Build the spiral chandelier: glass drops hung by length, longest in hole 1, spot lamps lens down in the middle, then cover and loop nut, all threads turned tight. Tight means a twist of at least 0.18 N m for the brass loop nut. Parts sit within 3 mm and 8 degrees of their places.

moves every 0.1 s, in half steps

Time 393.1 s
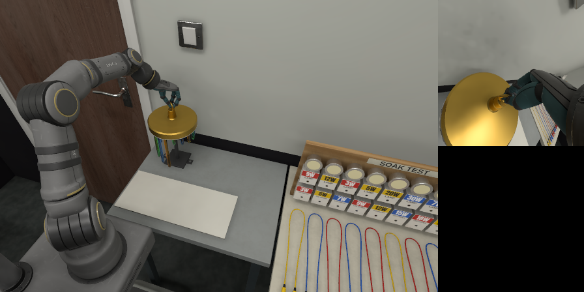C543 R457640451501600501596499529000t509537603i519537603m506545606e414580365

R501494499500564503500t510533478i496487492
R500494497498564504500
R500494497498562504500t514533479
R500496494498544504500
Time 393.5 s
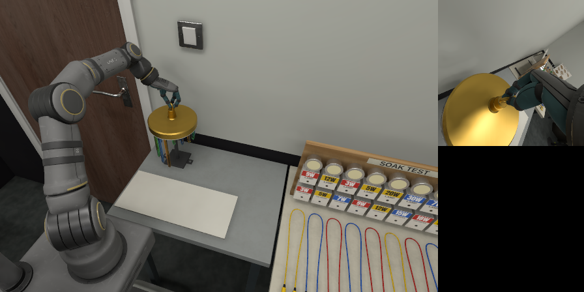C543 R457640452501600501600499491000t505537602i518536603m507548606e412587374

R500496494
Rt519532479m495474482
hold
hold
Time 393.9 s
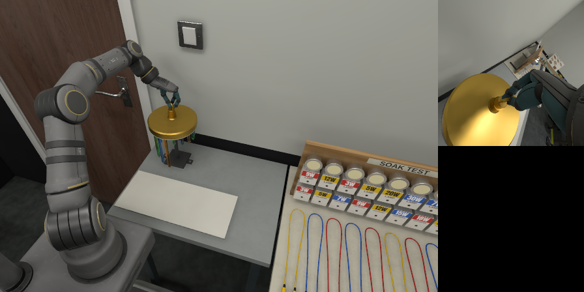C543 R458640452502600501598498482000t504538602i518535602m508548606e412590377

R501498499500500500500t520533479m495473481
hold
Rt521533478i497490494m495473480
hold
